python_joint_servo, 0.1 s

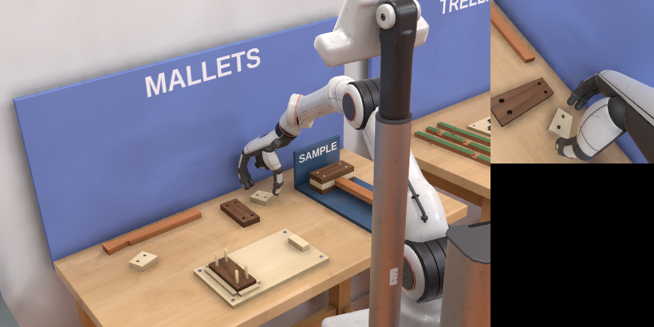R joints -4 41 77 25 43 -72, 789 149 47, -1 -1 -100, 76 65 -1, 75, tips 21 18 177, 34 115 178, 9 115 178, -14 57 94, -30 55 85. Torso joints 478. Base. Camera -842 553 973, 87 -19 -45, -24 -97 -6
arm.servo_j([-0.074, 0.719, 1.341, 0.435, 0.746, -1.254])
arm.gripper.move(0.075)
arm.move_thumb(0.021, 0.018, 0.177)
arm.move_index(0.034, 0.115, 0.178)
arm.move_middle(0.009, 0.115, 0.178)
arm.move_ring(-0.014, 0.057, 0.094)
arm.move_little(-0.030, 0.055, 0.085)
torso.move(0.478)
base.move(0.000, 0.000, 0.000)

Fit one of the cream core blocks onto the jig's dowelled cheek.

arm.servo_j([-0.071, 0.720, 1.350, 0.463, 0.734, -1.286])
arm.move_thumb(0.021, 0.018, 0.176)
arm.move_ring(-0.014, 0.057, 0.093)
arm.move_little(-0.029, 0.055, 0.085)
